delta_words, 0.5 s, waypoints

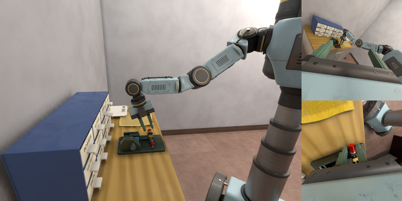R -9 359 629, 32 95 0, 94 -31 13, 28. L 459 -21 194, -76 7 65, 58 -39 72, 110. Camera 1226, 0 33 94, 100 -1 0

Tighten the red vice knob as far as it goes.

R right 4 down 18 away 2 tipleft 2 close 8 L right 0
